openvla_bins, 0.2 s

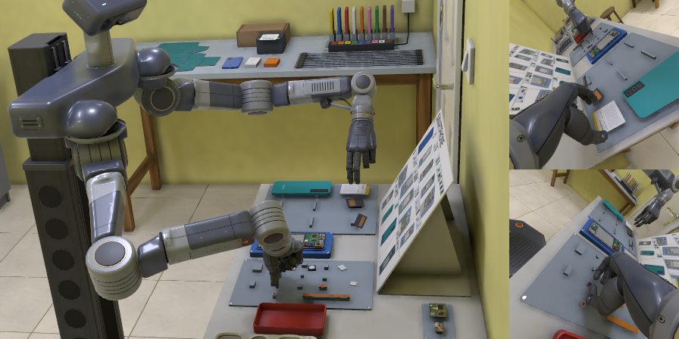R 51 241 1638, 8 90 42, 19 -43 89, 3, tips 18 34 107, 18 60 108, 7 44 74, -10 40 66, -21 39 59. L 270 10 2025, 7 92 38, 22 -38 90, 65, tips 15 -7 124, 24 -87 126, 6 -87 125, -10 -41 66, -22 -39 60. Base. Camera 895, -8 -91 -40

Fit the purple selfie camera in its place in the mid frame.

128 131 130 128 127 127 8 128 128 128 128 128 128 128 128 128 128 128 128 128 128 128 128 128 128 128 128 128 175 128 128 128 128 128 128 128 128 128 128 128 128 128 128 128 128 128 128
